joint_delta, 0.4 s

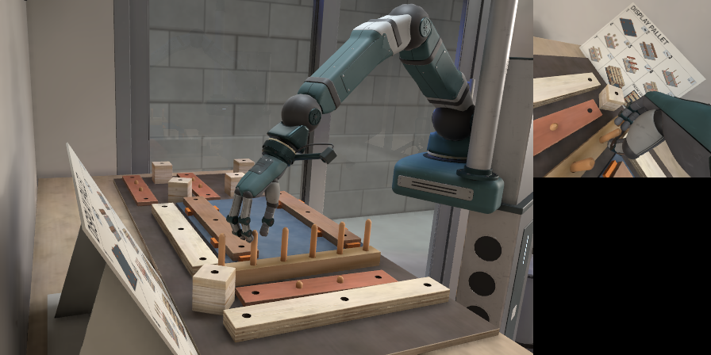R joints -79 45 81 17 0, 175 677 106, 0 -1 -100, 19 98 -1, 25, tips 15 27 124, 24 67 125, 7 67 125. Torso joints 600. Base. Camera -357 1334 414, 60 -77 -24, -78 -62 5

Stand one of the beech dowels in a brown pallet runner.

R500506506486500501t500499500i500500500m500500500 B500500500
